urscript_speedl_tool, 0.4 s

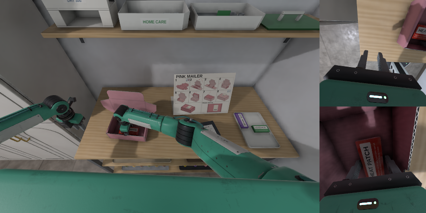R -204 761 381, -1 100 0, -10 0 -100, 70. L -452 631 333, 0 100 -1, 99 0 -12, 28. Base. Head 2 52. Camera 778, 0 79 61, 100 0 0

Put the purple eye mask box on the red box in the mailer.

speedl(in_tool([0.003, 0.002, -0.002, 0.00, 0.00, 0.00]), a=5) # right
rq_move(93) # right
speedl(in_tool([0.000, 0.000, 0.000, 0.00, 0.00, 0.00]), a=5) # left
rq_move(189) # left
set_base([0.000, 0.000, 0.000])
set_head([0.00, 0.00])
